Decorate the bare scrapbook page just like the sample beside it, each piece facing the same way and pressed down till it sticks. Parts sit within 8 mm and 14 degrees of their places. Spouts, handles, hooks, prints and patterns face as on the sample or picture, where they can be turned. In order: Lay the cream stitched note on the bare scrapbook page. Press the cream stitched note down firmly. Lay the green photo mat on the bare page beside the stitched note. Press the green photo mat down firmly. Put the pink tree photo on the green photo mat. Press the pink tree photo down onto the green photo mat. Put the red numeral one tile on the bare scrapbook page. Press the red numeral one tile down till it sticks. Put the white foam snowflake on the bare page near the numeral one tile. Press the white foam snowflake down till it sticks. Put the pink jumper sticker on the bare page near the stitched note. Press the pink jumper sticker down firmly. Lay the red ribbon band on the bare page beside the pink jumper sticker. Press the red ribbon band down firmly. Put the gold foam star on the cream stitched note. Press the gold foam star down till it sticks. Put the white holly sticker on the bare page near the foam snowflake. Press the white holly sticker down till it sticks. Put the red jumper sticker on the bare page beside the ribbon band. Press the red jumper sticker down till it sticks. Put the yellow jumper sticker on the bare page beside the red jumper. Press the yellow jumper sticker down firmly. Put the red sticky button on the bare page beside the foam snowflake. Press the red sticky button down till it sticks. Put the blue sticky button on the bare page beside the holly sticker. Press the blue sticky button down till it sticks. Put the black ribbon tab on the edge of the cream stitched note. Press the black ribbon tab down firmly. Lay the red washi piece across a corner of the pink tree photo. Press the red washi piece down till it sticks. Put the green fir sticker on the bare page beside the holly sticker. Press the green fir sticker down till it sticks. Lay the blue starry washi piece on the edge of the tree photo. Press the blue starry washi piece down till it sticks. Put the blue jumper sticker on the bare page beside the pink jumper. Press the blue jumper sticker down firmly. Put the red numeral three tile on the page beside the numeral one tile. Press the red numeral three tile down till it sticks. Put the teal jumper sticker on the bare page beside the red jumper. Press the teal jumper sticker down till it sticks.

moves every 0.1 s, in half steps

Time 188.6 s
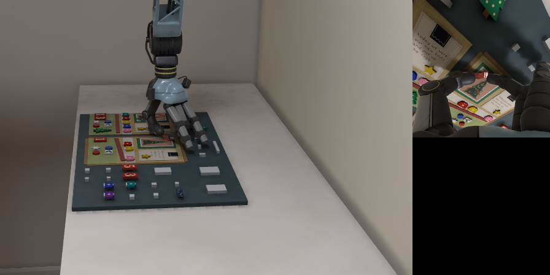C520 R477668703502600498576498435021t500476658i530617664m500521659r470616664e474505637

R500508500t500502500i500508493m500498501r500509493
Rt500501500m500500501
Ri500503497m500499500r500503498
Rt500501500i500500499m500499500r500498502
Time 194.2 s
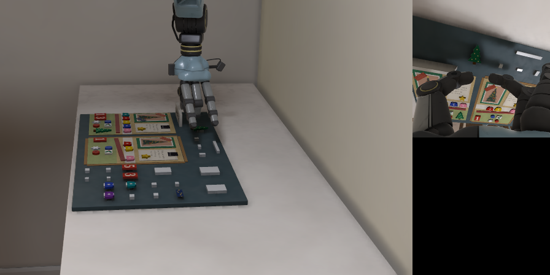C520 R494657719501600496529496404029t500472658i530624657m500525660r470622659e472504643

R531516526502528500500
R525526523502524498500
R514534516502514498500
R509530507502506498500
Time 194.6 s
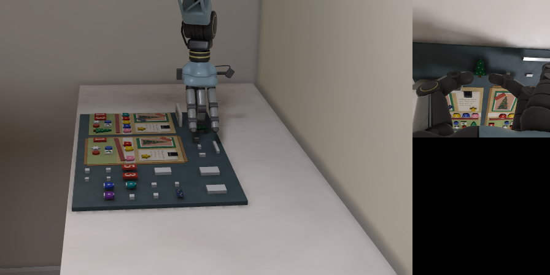C520 R499662723500600497515497401029t500472658i530624657m500525660r470622659e470512647

R502520500
hold
R500500500500500500500
hold
hold
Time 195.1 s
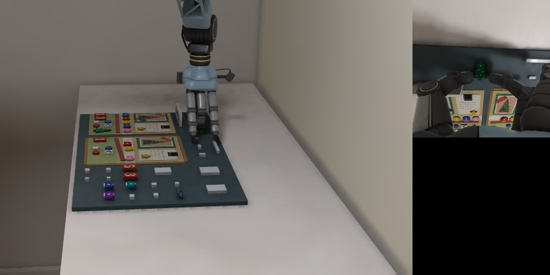C520 R499664723500600497514497401029t500472658i530624657m500525660r470622659e470514648

R500506500
R500512500
R498516500
R498514500
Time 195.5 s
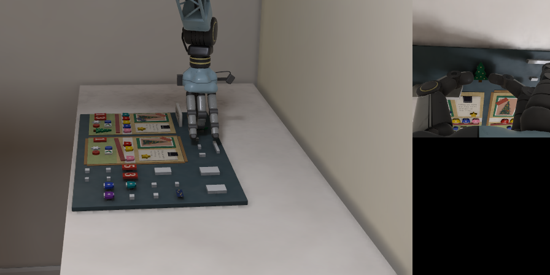C520 R499666723500600497514497401029t500472658i530624657m500525660r470622659e469516648

R500508500
hold
hold
Rt500502500m500498500r500503497
Rt500506500m500495500
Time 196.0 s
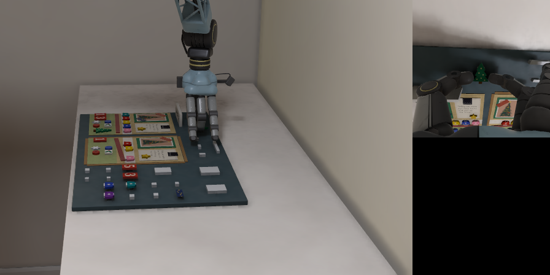C520 R499667723500600497514497401029t500473658i530624657m500525660r470622660e469517648

hold
Rm500495500r500503497
Rt500499499m500499500
Rt500499499i500498502m500498499r500502498
